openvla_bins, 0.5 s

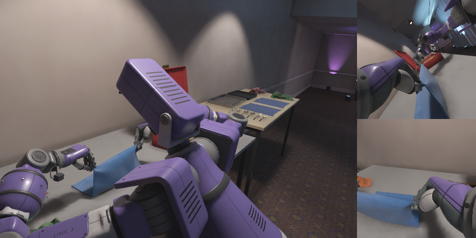R -184 120 1130, -39 91 -17, -80 -24 55, 0, tips 16 40 125, 21 52 126, 3 47 125, -13 47 121. L -323 175 928, 23 62 75, -44 75 -49, 0, tips 16 -40 125, 22 -53 126, 4 -49 126, -12 -47 122. Base. Camera 604, 9 -95 -31

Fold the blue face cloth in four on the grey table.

108 134 142 124 134 106 0 128 128 128 128 128 128 128 128 128 128 128 128 111 136 141 135 130 124 0 128 128 128 128 128 128 128 128 128 128 128 128 128 128 128
